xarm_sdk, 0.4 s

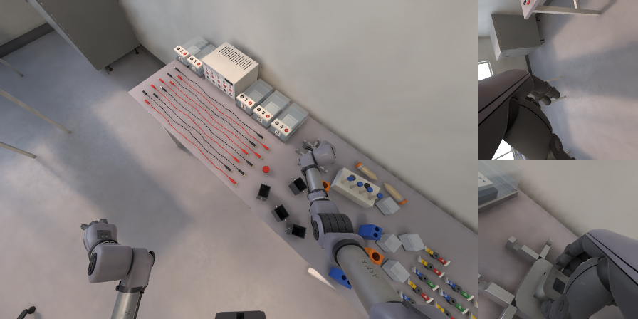R 576 -409 39, 0 0 -100, 73 -68 0, 36, tips 15 20 124, 23 72 125, 5 72 125, -11 40 66, -27 38 59. L 189 449 262, -34 69 -63, -94 -21 27, 96, tips 15 12 123, 26 -105 124, 5 -106 125, -16 -106 122, -40 -102 103. Base. Camera 216 -2 917, 36 -1 -93, -3 -100 0
right.set_servo_cartesian([575.6, -409.1, 38.9, 179.9, -0.1, 47.0])
right.set_gripper_position(320)
right.move_thumb(14.9, 20.5, 124.3)
right.move_index(22.7, 71.7, 125.4)
right.move_middle(5.0, 71.6, 125.3)
right.move_ring(-11.3, 40.3, 65.6)
right.move_little(-27.1, 37.9, 59.1)
left.set_servo_cartesian([189.1, 448.5, 261.6, 156.7, 46.3, -94.5])
left.set_gripper_position(850)
left.move_thumb(15.0, 12.0, 123.1)
left.move_index(25.9, -105.5, 124.4)
left.move_middle(5.0, -106.2, 125.3)
left.move_ring(-16.1, -106.4, 121.7)
left.move_little(-39.7, -102.0, 103.2)
base.move(0.0, 0.0, 0.0)

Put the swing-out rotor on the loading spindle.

right.set_servo_cartesian([575.2, -409.0, 51.6, 179.9, -0.1, 47.0])
right.set_gripper_position(170)
right.move_thumb(17.9, 54.1, 113.1)
right.move_index(21.7, 54.3, 120.1)
right.move_middle(5.0, 53.6, 118.7)
right.move_ring(-11.4, 40.3, 60.4)
right.move_little(-27.1, 37.9, 55.7)
left.set_servo_cartesian([188.9, 448.6, 261.9, 156.7, 46.3, -94.5])
base.move(-0.2, -0.1, 0.0)
